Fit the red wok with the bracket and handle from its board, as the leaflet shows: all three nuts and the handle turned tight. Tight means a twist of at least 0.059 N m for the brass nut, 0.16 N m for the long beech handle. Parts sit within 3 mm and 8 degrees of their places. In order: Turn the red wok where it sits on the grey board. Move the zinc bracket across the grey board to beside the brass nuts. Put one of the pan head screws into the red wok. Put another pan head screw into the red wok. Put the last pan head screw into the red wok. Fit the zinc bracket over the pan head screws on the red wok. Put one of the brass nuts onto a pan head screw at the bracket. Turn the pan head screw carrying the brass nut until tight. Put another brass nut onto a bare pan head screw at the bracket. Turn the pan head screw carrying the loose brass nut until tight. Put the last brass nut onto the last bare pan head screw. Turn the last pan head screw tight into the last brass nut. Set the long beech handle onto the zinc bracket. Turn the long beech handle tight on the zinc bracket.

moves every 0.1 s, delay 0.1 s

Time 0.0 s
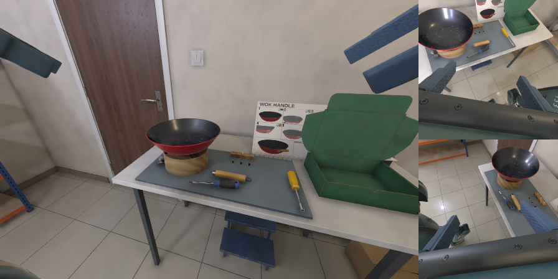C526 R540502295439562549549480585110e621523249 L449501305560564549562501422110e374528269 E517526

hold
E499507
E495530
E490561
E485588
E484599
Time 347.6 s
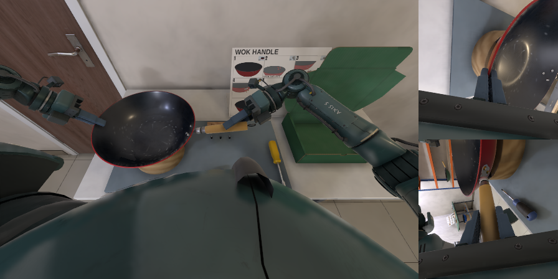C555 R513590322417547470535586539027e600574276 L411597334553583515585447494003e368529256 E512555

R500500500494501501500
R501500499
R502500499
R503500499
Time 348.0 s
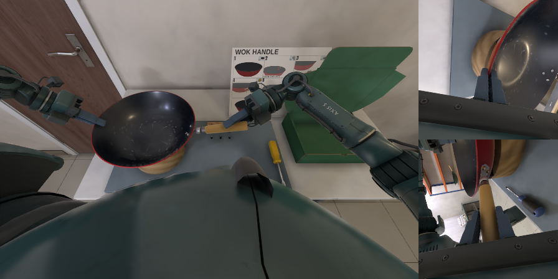C555 R513590322416543468535589529027e600574276 L411597334553583515585447494003e368529256 E512555

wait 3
R502500500
R501500500500499500511
hold
hold
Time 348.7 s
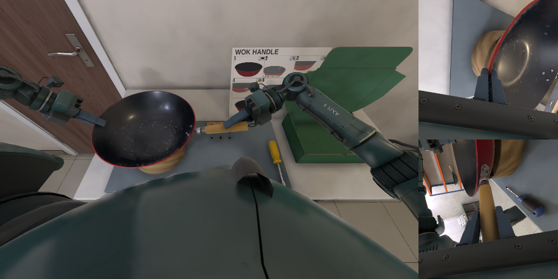C555 R513590322416543468535589529031e600574276 L411597334553583516585447494003e368529256 E512555

hold
R500500500504500500500
R503500500521500501500
R506499500540499502500
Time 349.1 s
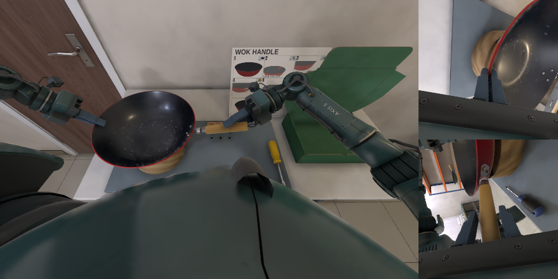C555 R513590321416544468534589531038e600574276 L411597334553583515584447494003e368529256 E512555

R508498499549497503500
R507497499550495505500
R507498500549493508500
R507498500549490509500
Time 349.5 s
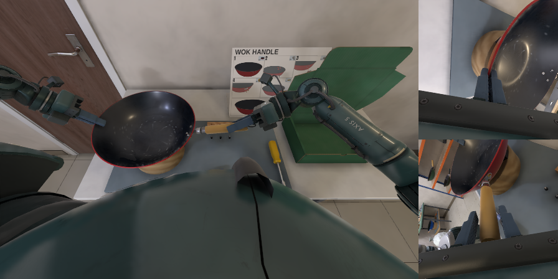C555 R516589321414551498529552581038e610576265 L411597334553583515585447494003e368529256 E512555

R507498500549487510500
R506498499548485509500
R504499500546484504500
R501500500546484498500
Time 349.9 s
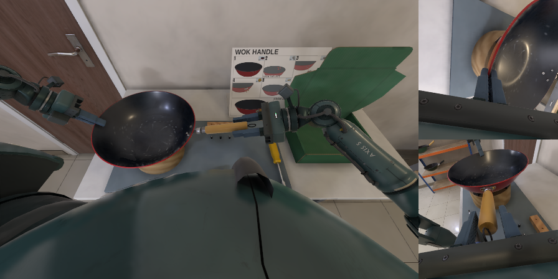C555 R519588321407535513509486599038e611584252 L411597334553583515585447494003e368529256 E512555

R500500500545484494500
R500500500545485494500
R500500500546484494500
R500500500546484494500
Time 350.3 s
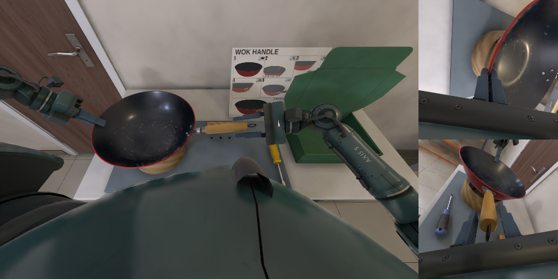C555 R519588321406531514486428568038e609588250 L411597334553583515584447494003e368529256 E512555

R500500500546485494500
R500501500542486494500
R500501500527491496500
R500500500
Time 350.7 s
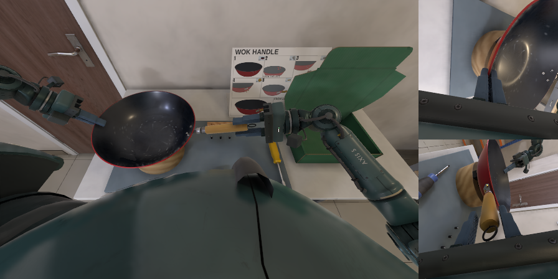C555 R519588321406531514469405505038e606591249 L411597334553583515585447494003e368529256 E512555

hold
R500500500500500500500
hold
hold
R500500500500500500462
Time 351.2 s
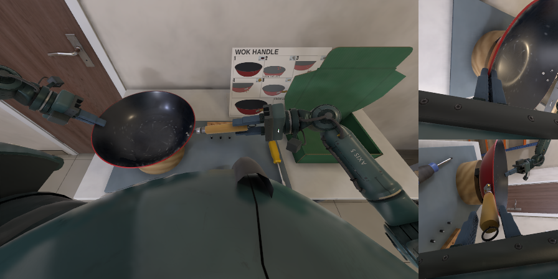C555 R519588321406531514468405496038e606591249 L411597334553583515585447494003e368529256 E512555

hold
hold
hold
R500501500496501500500
